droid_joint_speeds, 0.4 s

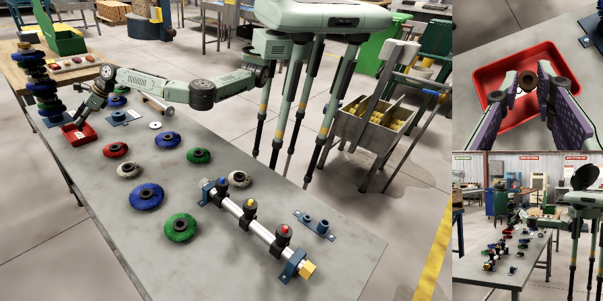R joints -48 92 86 78 -62 -62 135, 986 127 82, 67 11 -73, 17 -99 0, 22. Torso joints 535. Base. Camera 557 1073 617, -16 -78 -61, -99 16 5

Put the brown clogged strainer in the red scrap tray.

[0.00, -0.04, 0.02, 0.01, 0.04, 0.02, -0.02, 0.86, 0.000, 0.000, 0.000, 0.000]
